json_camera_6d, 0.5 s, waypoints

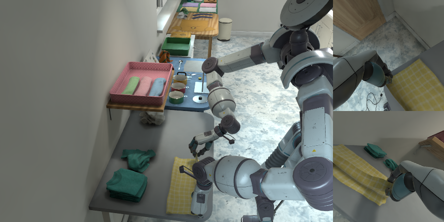R 173 241 1587, -25 81 53, -97 -19 -17, 0, tips 21 51 151, 30 69 153, 6 70 153. L 140 436 1292, 8 46 89, 12 -89 44, 0, tips 20 -51 154, 30 -63 155, 5 -62 154. Base. Camera 1892, -1 -83 -56
{"right": {"position": [0.173, 0.241, 1.587], "rotation": [0.034, 0.559, -0.828, -0.967, -0.191, -0.168], "gripper": 0.000, "thumb": [0.021, 0.051, 0.151], "index": [0.030, 0.069, 0.153], "middle": [0.006, 0.070, 0.153]}, "left": {"position": [0.140, 0.436, 1.292], "rotation": [-0.989, -0.071, 0.126, 0.121, -0.887, 0.445], "gripper": 0.000, "thumb": [0.020, -0.051, 0.154], "index": [0.030, -0.063, 0.155], "middle": [0.005, -0.062, 0.154]}, "base": [0.000, 0.000, 0.000]}

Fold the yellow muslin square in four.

{"right": {"position": [0.182, 0.249, 1.590], "rotation": [0.032, 0.574, -0.818, -0.943, -0.253, -0.215], "gripper": 0.000, "thumb": [0.022, 0.054, 0.150], "index": [0.030, 0.067, 0.152], "middle": [0.006, 0.070, 0.153]}, "left": {"position": [0.149, 0.445, 1.296], "rotation": [-0.992, -0.096, 0.085, 0.124, -0.882, 0.455], "gripper": 0.000, "thumb": [0.022, -0.064, 0.149], "index": [0.029, -0.053, 0.152], "middle": [0.006, -0.060, 0.153]}, "base": [0.000, 0.000, 0.000]}
